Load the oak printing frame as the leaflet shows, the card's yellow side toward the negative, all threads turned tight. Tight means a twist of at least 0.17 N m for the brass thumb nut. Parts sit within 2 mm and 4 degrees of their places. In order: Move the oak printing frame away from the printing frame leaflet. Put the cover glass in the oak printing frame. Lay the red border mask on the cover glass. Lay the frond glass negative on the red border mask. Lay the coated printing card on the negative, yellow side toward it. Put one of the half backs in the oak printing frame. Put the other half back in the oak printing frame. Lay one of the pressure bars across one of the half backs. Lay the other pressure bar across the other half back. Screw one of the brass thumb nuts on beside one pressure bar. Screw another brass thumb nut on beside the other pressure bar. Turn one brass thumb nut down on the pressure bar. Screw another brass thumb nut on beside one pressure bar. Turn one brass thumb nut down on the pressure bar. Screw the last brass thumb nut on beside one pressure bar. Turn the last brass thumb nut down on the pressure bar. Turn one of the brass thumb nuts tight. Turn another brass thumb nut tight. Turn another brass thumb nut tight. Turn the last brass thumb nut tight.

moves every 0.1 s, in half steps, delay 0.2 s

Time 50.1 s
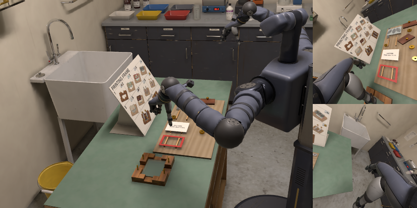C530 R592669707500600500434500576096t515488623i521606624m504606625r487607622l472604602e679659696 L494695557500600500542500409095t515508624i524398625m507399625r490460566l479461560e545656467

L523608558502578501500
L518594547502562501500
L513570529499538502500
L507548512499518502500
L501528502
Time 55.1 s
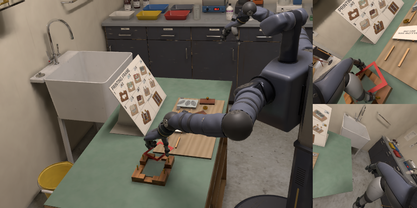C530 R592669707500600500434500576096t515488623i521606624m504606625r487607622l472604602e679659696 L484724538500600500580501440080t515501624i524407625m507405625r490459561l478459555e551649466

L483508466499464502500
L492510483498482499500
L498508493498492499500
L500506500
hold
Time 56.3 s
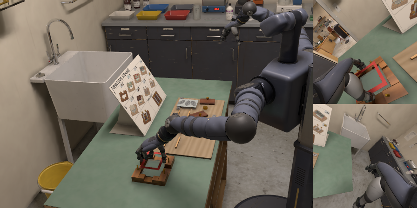C530 R592669707500600500434500576096t515488623i521606624m504606625r487607622l472604602e679660696 L479727528499600499597501474080t515501624i524407625m507405625r490459561l478459555e553651465

L500524500
L500518500
L500514500
L500512500
hold
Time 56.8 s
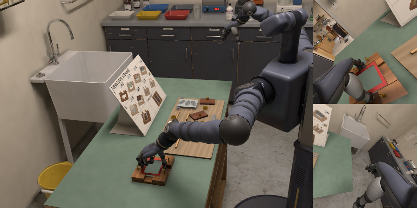C530 R592669707500600500434500576096t515488623i521606624m504606625r487607622l472604602e679660696 L479735528500600498597499474080t515501624i524407625m507405625r490459561l478459555e549653466

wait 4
Lt501497500i500502500m500501500
Lt500501500i500501500m500501500
Lt500502500i500499500m500498500
Lt500503500i500497500m500497500
Lt500503500i500496500m500495500
Lt500506500i500494501m500493500r500500501l500501501
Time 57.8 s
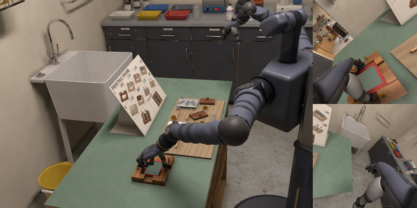C530 R592669707500600500434500576096t515488623i521606624m504606625r487607622l472604602e679660696 L479736528500600498597499474083t515503624i524406625m507405625r490459561l478459555e549653466

Lt500504500m500496500r500500502l500500502
Li500497500r500501503l500500502
Lr500500502l500500502
Lr500500502
L500490500r500500502
L500470500l500500501
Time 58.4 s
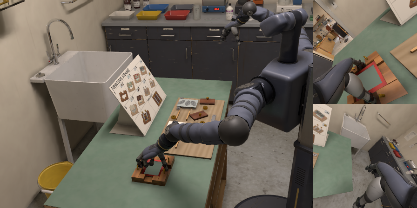C530 R592669707500600500434500576096t515488623i521606624m504606625r487607622l472604602e679660696 L479736528500600498597499474095t514508624i524398625m507398625r490460564l478460557e549653466

L502454501500502500500
L503442505l501501501e520484495
L509446521500508500500l501501501e514492496
L518462549500516500500
L526478578500526500500
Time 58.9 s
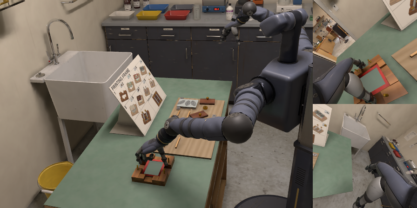C530 R592669707500600500434500576096t515488623i521606624m504606625r487607622l472604602e679659696 L479727528500600498596500473095t514508624i524398625m507398625r490460566l478460559e552650466

L534492607501538498500
L542500624501544498500
L545502629500544500500
L546500631502544501500
L546500631502546499500
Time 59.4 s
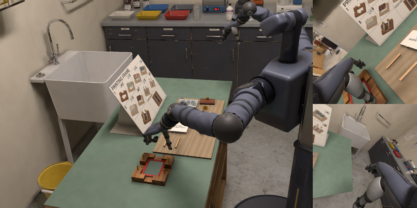C530 R592669707500600500434500576096t515488623i521606624m504606625r487607622l472604602e679659696 L487722551500600498585499448095t514508624i524398625m507398625r490460566l479461559e543653469

L544500631502546499500
L544500631502546501500
L546500631502544501500
L546500631502544501500
L544498631502546501500e432550616
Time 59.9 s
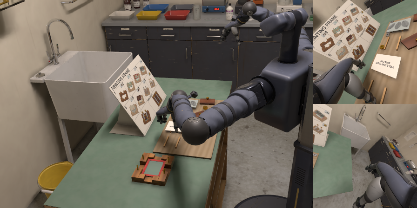C530 R592669707500600500434500576096t515488623i521606624m504606625r487607622l472604602e679659696 L499722587499600499556499417095t514508624i524398625m507398625r490460566l479461559e518665487

L547498629502546499500e444538626
L546498631502544499500
L547502629502544501500
L545500629502546501500
L545500629502544501500
